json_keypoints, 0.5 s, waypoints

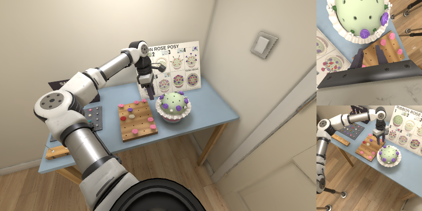R 757 24 920, -20 -23 -95, -98 10 19, 36. Base. Camera 250 -1 1376, 69 -1 -72, -1 -100 0
{"arm": {"points": [781.4, 51.1, 1033.9, 784.1, 21.2, 914.4, 729.5, 26.5, 924.8]}, "base": [0.0, 0.0, 0.000]}

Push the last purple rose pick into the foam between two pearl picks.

{"arm": {"points": [740.9, 79.6, 991.8, 773.8, 98.3, 874.6, 721.4, 117.5, 876.2]}, "base": [-0.1, 0.0, 0.000]}
